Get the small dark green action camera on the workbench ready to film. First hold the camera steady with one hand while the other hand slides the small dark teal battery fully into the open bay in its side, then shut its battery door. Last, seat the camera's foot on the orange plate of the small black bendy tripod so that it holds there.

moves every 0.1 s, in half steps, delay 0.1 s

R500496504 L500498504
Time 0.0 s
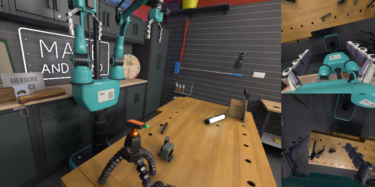C516 R436483405500600500558500581116e385426499 L517473459500600500442500419116e455428543

L496506496498500500500
L493520483496502498500
L489546463493506493500
R498498502 L485572440491510491500
L481594424487512487500
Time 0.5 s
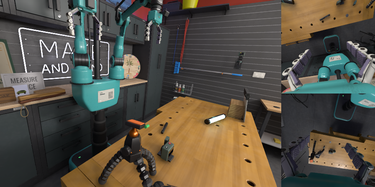C516 R437483405500600500558500581116e385426499 L517477455502600498440499420116e455428543

R498498502 L479606414485512487500
L478610412483512484500
L478610410481514486489
L478610410481514486500
L478612410481514486480
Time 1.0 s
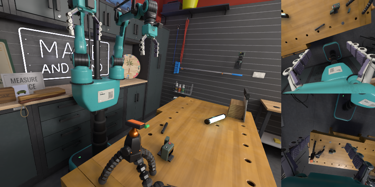C516 R436483405500600500558500581116e385426499 L513499438510599488434498425110e454429540

L480612410483514484500
L480612410483514484489
L480610410483514484500
L480610412481514486489
L480610412481514486500
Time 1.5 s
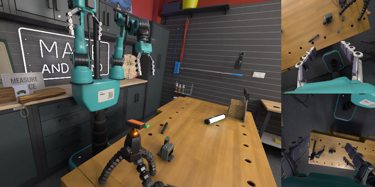C516 R436483405500600500558500581116e384426499 L509519421518596477427497431085e456432530

L482610412483514486489
L482610410483514486500
L484612410483514486488
L484612410483514486500
L486612410483514484487
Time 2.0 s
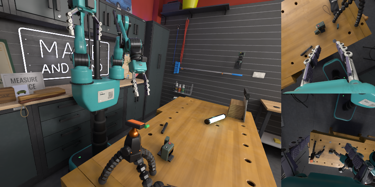C516 R436483405500600500558500581116e384426499 L505542403524590464421496439056e459440515

L488610411483514484500
L488612411483514484488
L492612411483514486500
L492612409483514486500
L498610411485512489500
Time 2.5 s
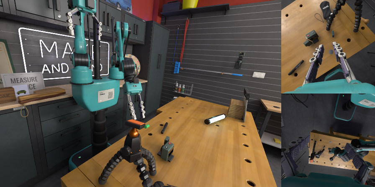C516 R436483405500600500558500581116e384426499 L503565385528583452415498447033e461455497

L503608416487510491500
L506592428491506493500
L509570447494504495500
L507542466
L505520484
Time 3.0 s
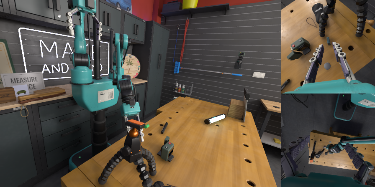C516 R436483405500600500558500581116e384426499 L504586368530577444412500453033e463476483

hold
hold
hold
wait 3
L499492506
hold
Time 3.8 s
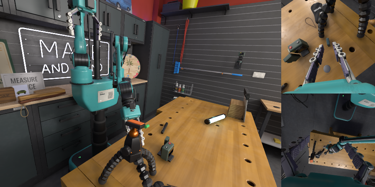C516 R436483405500600500558500581116e384426499 L504588366530577443412500453033e463480482

hold
hold
hold
L502506496
L507516489
L514530477
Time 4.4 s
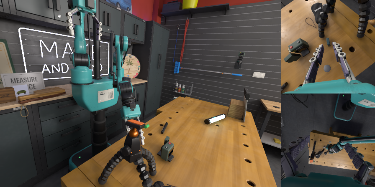C516 R436483405500600500558500581116e384426499 L504588366530577443412500453033e463479482

L519540472
L519542470
L516538473
L512526481
L507518489
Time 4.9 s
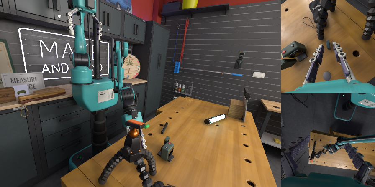C516 R436483405500600500558500581116e384426499 L507595361530577444412500453033e465490479

L505508494
hold
hold
hold
L500496502498500500468
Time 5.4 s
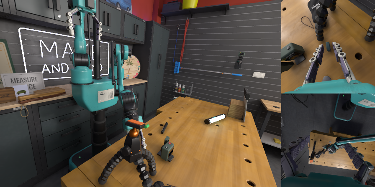C516 R436483405500600500558500581116e384426499 L508598359530577443412500453033e466494478

hold
hold
hold
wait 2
L500494504
L500486504
